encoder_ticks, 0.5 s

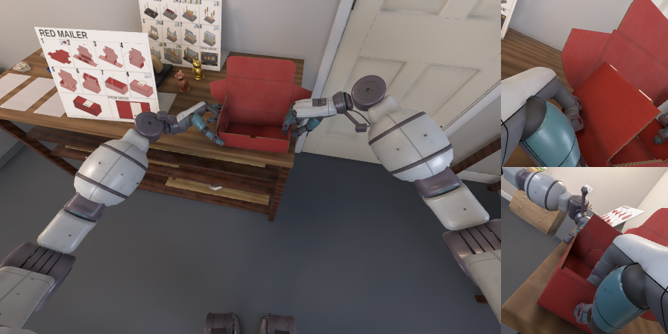R joints 61 39 -30 98 96 -69 -55, 695 -122 831, 5 36 -93, 12 92 37, 0, tips 22 46 151, 24 70 154, 9 56 79. L joints 48 37 -24 97 96 -44 12, 729 107 823, -13 -89 -43, -98 19 -10, 82, tips 22 15 151, 30 -47 86, 10 -129 158. Torso joints 407. Base. Camera 216 2 1344, 54 2 -84, 3 -100 0
2740,2497,1705,3168,3138,1263,1421,0,22,46,151,24,70,154,9,56,79,2597,2469,1779,3149,3142,1544,2182,82,22,15,151,30,-47,86,10,-129,158,407,0,0,2048

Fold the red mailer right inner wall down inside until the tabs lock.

2733,2495,1707,3164,3141,1267,1411,0,25,59,147,26,58,149,9,55,79,2598,2468,1778,3147,3144,1541,2180,67,21,9,153,30,-47,85,11,-119,159,407,0,0,2048
